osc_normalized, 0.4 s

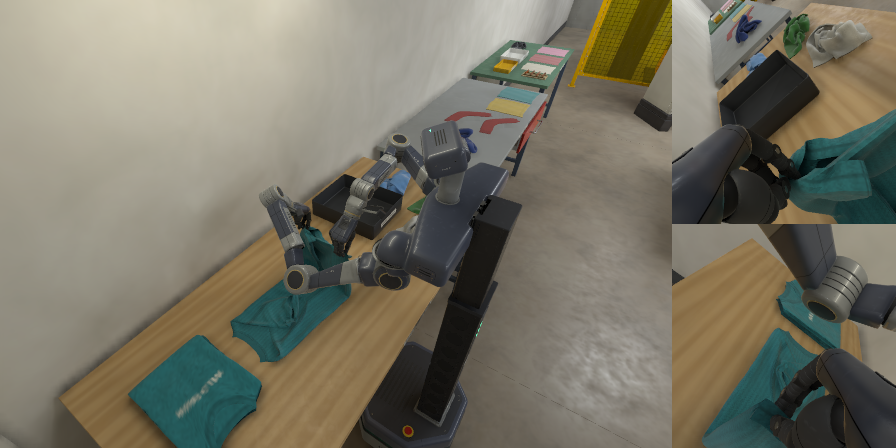R 327 92 1042, 1 0 -100, 7 100 0, 1, tips 15 39 123, 17 56 125, 6 55 124, -10 42 56, -22 42 51. L 539 72 1042, 0 0 -100, 9 100 0, 0, tips 15 -54 118, 26 -59 127, 5 -40 117, -10 -43 56, -22 -42 51. Base. Camera -203 904 1987, 44 -63 -64, -82 -57 0

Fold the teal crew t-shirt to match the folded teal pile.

[0.000, 0.007, -0.001, -0.004, 0.000, 0.000, 1.00, 0.000, 0.000, 0.000, 0.000, 0.000, 0.000, 0.000, 0.000, 0.000, 0.000, 0.000, 0.000, 0.000, 0.000, 0.000, 0.000, 0.007, -0.001, -0.004, 0.000, 0.000, 1.00, 0.000, 0.000, 0.000, 0.000, 0.000, 0.000, 0.000, 0.000, 0.000, 0.000, 0.000, 0.000, 0.000, 0.000, 0.000, 0.065, 0.682, -0.001]
